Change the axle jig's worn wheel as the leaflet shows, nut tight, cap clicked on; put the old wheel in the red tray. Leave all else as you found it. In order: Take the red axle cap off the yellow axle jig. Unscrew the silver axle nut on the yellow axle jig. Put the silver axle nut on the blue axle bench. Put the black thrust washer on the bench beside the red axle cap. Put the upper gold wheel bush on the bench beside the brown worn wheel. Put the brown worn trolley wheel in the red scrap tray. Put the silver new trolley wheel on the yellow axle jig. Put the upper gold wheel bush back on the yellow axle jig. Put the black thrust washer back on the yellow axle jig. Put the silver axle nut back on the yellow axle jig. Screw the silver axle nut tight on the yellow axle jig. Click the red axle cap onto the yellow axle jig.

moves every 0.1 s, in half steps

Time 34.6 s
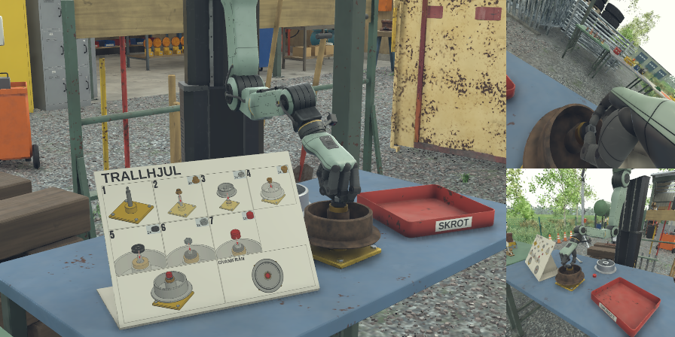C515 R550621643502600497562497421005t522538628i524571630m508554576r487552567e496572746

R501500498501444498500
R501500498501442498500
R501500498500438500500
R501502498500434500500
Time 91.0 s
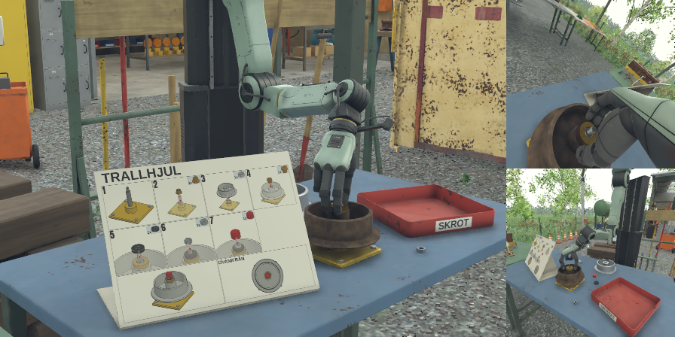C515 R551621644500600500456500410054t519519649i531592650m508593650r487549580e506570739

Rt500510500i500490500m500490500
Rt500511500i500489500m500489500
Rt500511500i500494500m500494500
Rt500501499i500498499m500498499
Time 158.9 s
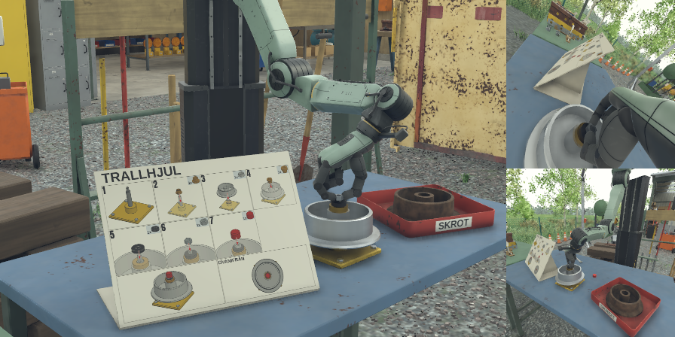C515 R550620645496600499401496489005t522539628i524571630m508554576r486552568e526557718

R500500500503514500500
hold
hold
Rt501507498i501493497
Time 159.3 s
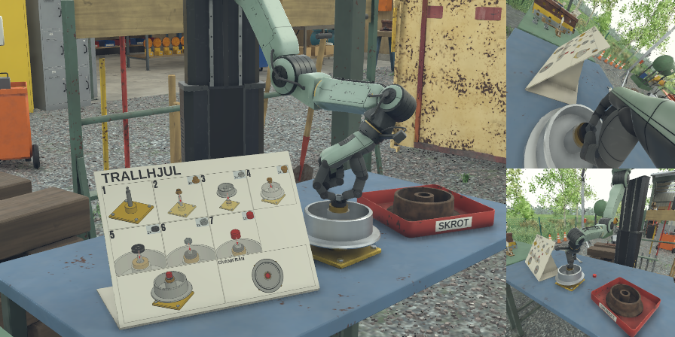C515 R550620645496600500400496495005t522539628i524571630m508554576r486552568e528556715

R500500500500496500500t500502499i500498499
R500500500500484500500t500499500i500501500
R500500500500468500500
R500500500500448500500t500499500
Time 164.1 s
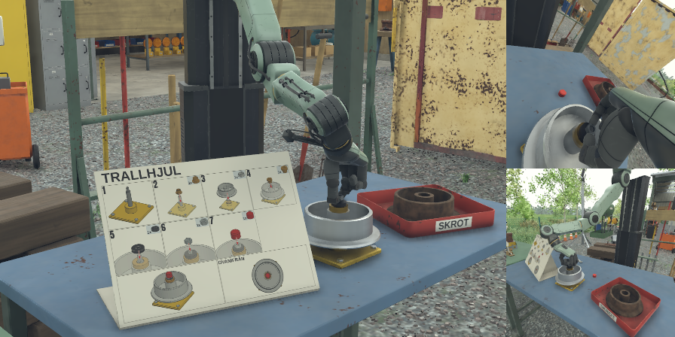C515 R552620644502600503553496585008t522535629i524572631m508553589r486549580e512546692

R497500498500560500500t501510496i501492495m500500496r500500496
R497500498498568499500t501510496i502491495
R497500498498572499500t501510496i502490495m500500496r500500497
R498500499500572497500i502489495m500500496r500500497
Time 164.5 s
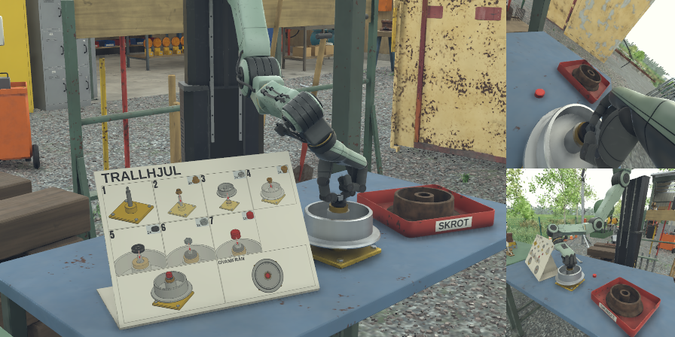C515 R552620643503600501587497550005t522538628i524571630m508553585r486549575e504557705

R498500499500572497500m500500496r500500497
R497500500500572500500m500500496r500501497
R497500500500572500500m500500496r500501497
R497500500498572499500
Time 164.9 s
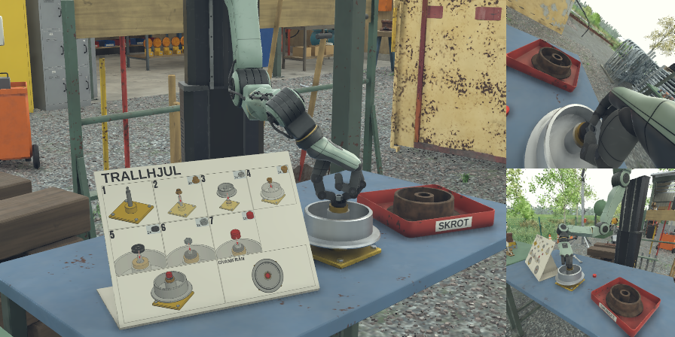C515 R551620643503600500600497496005t522538628i524571630m508553579r486550571e499566722

R497500500497572500500m500501497r500501497
R497500500497570500500
R497500500498566499500
R496500502498564499500m500500499r500501498
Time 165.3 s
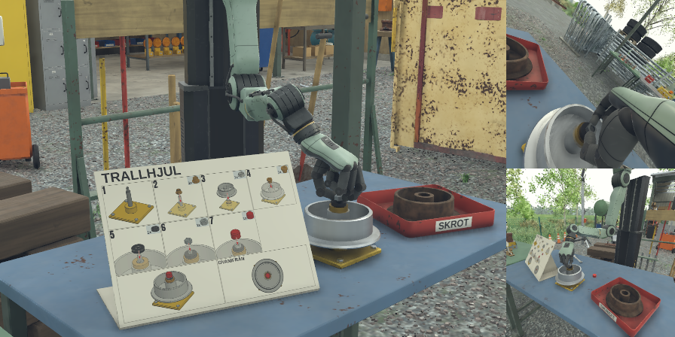C515 R551620643503600498584496446005t522538628i524571630m508554577r486550569e496571738

R498500503499560502500
R499500502499556502500
R499500502499554502500
R498500503499554502500
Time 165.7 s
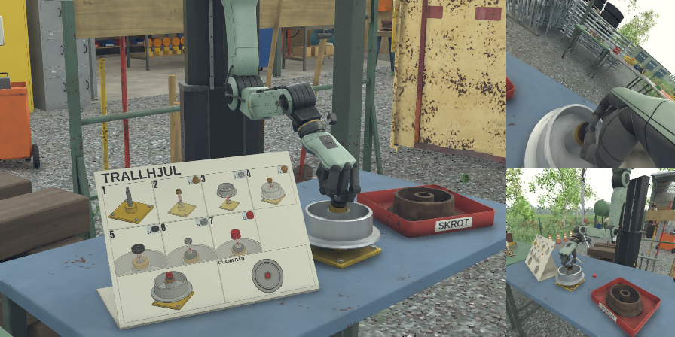C515 R550620643502600498553497415005t522538628i524571630m508554576r486551567e496572746

R498500503499554502500
R499500502499552502500
R500500503499552502500
R499500504499554502500
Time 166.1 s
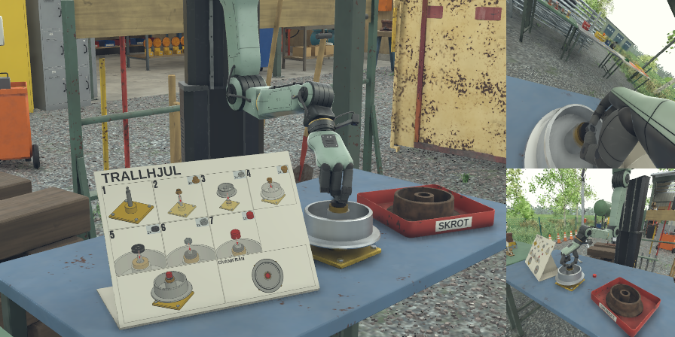C515 R550620643501600497514497401005t522538628i524571630m508554576r486551567e497573748

R499500504499558502500
R500500503502562501500
R500500503502566501500
R502500504500570503500
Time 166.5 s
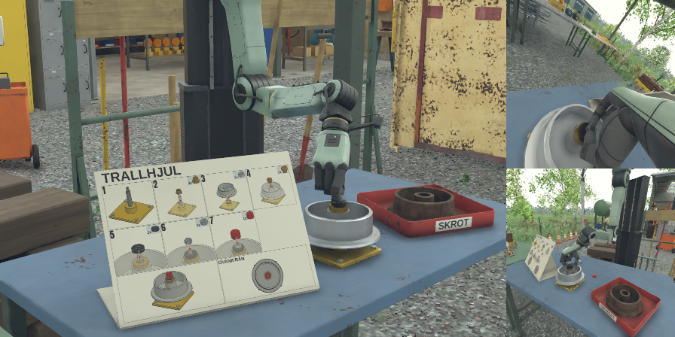C515 R550620644500600497467497406005t522538628i524571630m508554576r486551567e503571743

R502500504500572503500
R502500504502572501500
R502500504502572501500
R503500502503572502500
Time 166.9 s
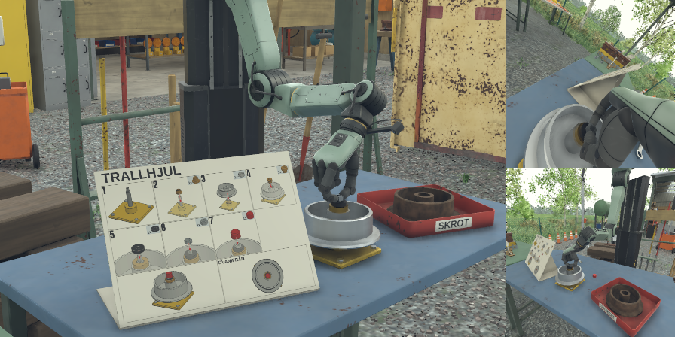C515 R550621644498600497422497437005t522538628i524571630m508554576r486551567e514567732

R503500502503570502500
R503500502503568502500
R503500502502562501500
R502500501503548500500
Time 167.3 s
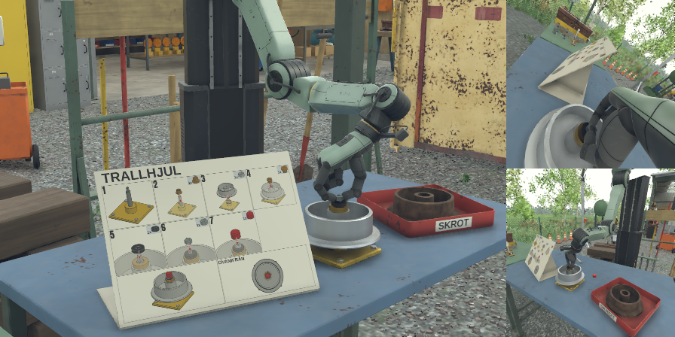C515 R550621644497600498401496484005t522538628i524571630m508554576r486551567e525559719

R502498501503526500500
hold
R500500500502502501500t501508497i502491496
Rt500506498i501492497
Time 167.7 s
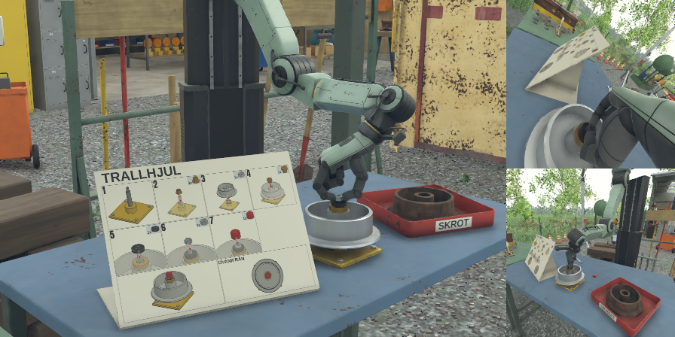C515 R550621645496600500400496496005t522538628i524571630m508554576r486551567e528556715

Rt500503499i501496498r500501500
Rt500502499i500496498
R502500501t500501499i500499499r500499500
R502500501500496500500t500500499i501500500r500499500
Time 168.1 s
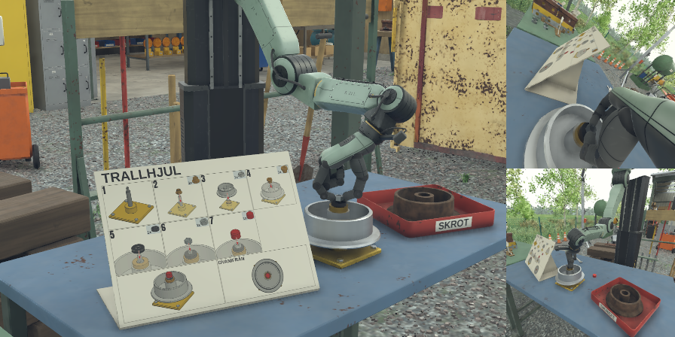C515 R551620645496600500400496496006t522538628i524572631m508554576r486551567e528556715

R500500500500482500500t500499500
R500500500500466500500i500500499
R500500500500448500500t500499500
R497500500498434499500t500497500i499502499
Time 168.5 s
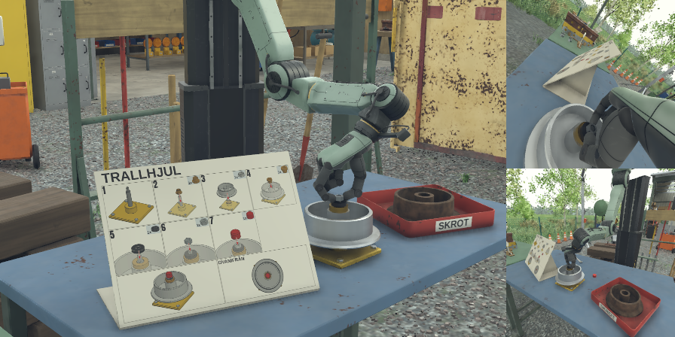C515 R550621644496600500406496465008t522536628i524574630m508554576r486551567e524560722

R497500500498430499500t500496500i500504500
R498500499498428499500t500498500i500504500
R500500497498428499500i500502500
R497500498497428500500i500502500m500499504r500499504
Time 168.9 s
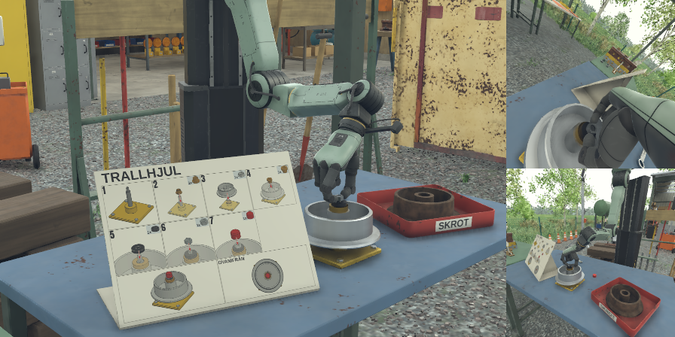C515 R550620644498600498439497421013t522534628i524578630m508554576r486551567e512568735

R497500498497428500500m500498508r500498507
R498500499498430499500t500500501m500498509r500498509
R500500497500434497500i499500500m500500508r500499507
R500502497498436499500m500501505r500499505
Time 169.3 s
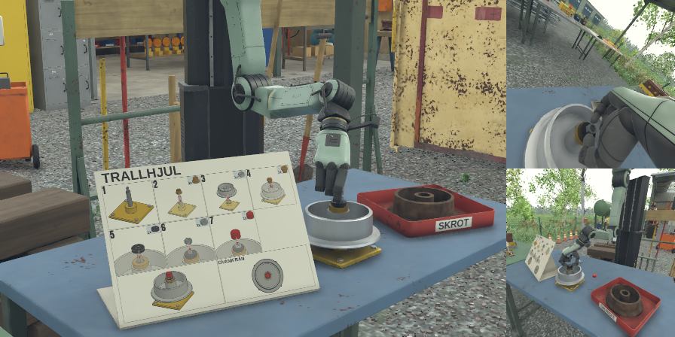C515 R550620644499600497487497401013t522534629i523579630m508552587r486549577e501572744

R500502497498440499500m500501503r500500503
R500500497500444497500m500500502
R500498497500444497500r500500501
R500500500500446497500
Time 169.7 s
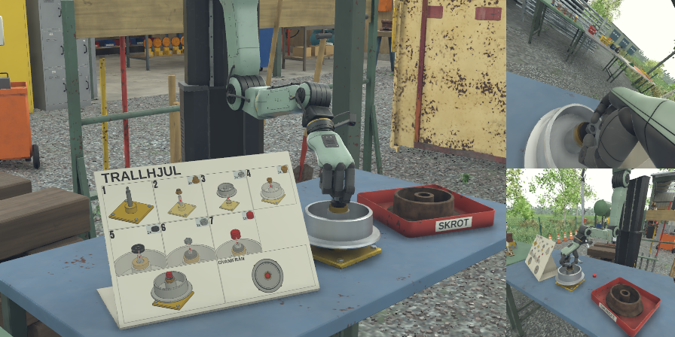C515 R550620643500600496531497405013t522534629i523579630m508552589r486548579e496573748

R500500500500448497500
R501500498500448500500
R501500496500446500500
R501502498501444498500
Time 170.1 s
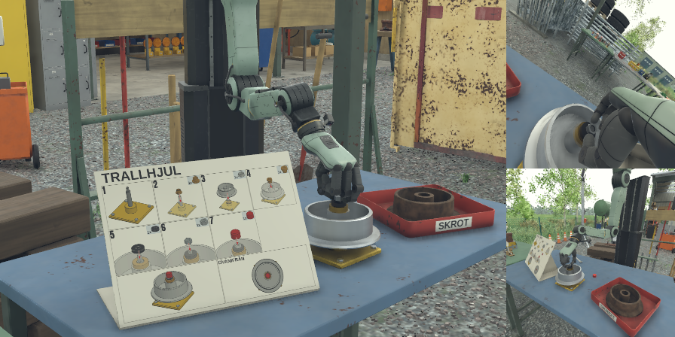C515 R551621643502600497567496426013t522534629i523579630m508552589r487548580e496572745

R501500498501442498500
R501500498501440498500
R501500498503436500500
R501500498502432501500
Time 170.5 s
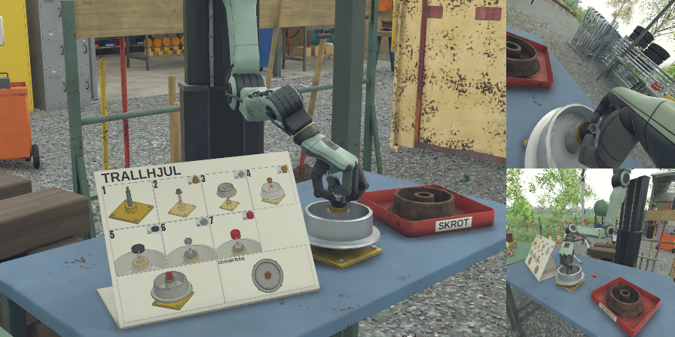C515 R551621643503600498594496465013t522534629i523579630m508552589r487548580e497570735

R501500498502430501500
R503500500503428500500
R503500500503428500500
R500498500502428501500
